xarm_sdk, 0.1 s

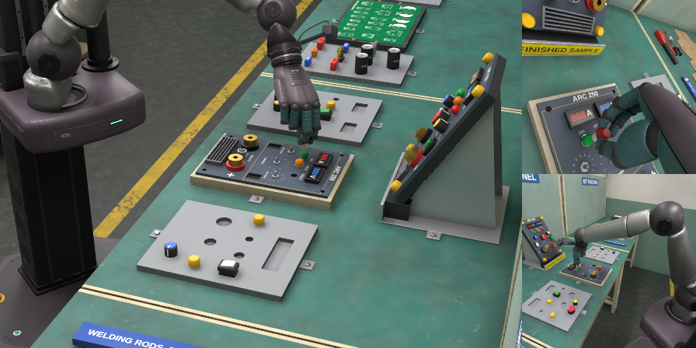R 570 291 80, 0 0 -100, 97 -24 0, 8, tips 15 35 124, 24 59 125, 6 56 125, -10 42 56, -22 42 51. Base. Camera 1744 -600 870, -71 48 -51, 56 83 0
arm.set_servo_cartesian([570.3, 291.2, 80.0, -179.8, 0.2, 76.3])
arm.set_gripper_position(69)
arm.move_thumb(15.3, 34.6, 123.8)
arm.move_index(23.7, 59.1, 125.2)
arm.move_middle(5.8, 55.8, 125.0)
arm.move_ring(-9.8, 42.1, 56.0)
arm.move_little(-21.6, 41.6, 50.9)
base.move(0.0, 0.0, 0.0)

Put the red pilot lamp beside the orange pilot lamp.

arm.set_servo_cartesian([604.8, 248.8, 72.5, -180.2, 0.0, 68.5])
arm.set_gripper_position(0)
arm.move_thumb(15.9, 43.9, 121.2)
arm.move_index(22.6, 53.1, 123.2)
arm.move_middle(6.0, 51.7, 123.1)
arm.move_ring(-10.0, 42.4, 55.9)
arm.move_little(-21.1, 41.2, 51.1)
